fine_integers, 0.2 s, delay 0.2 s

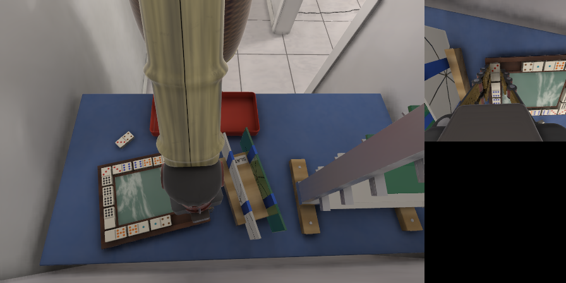R 635 4 800, 1 0 -100, 20 -98 0, 24. Base. Camera 719 15 1374, -41 5 -91, 5 100 4
63530,398,79970,31262,3107,101,2416,0,0,0

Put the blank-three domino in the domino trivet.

63456,448,79901,31275,3106,78,3916,-7,-21,-2
